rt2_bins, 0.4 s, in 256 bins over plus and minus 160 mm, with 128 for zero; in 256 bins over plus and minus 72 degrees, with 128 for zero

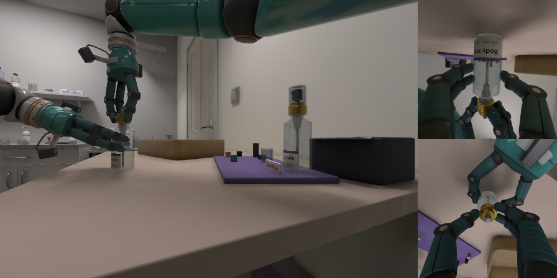R 615 -26 977, 1 0 -100, 89 46 1, 25, tips 0 -22 146, 12 20 147, -12 20 148. L 617 -22 914, -8 -92 -37, 100 -8 0, 42, tips 0 29 145, 12 -30 146, -12 -29 146. Base. Head -25 0. Camera 170 -38 922, 90 -43 0, -43 -90 0

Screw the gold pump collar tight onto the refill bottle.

0 128 129 128 129 128 49 242 128 144 122 128 118 124 128 116 124 128 128 128 128 128 128 200 128 128 128 128 128 128 128 128 128 128 128 128 128 128
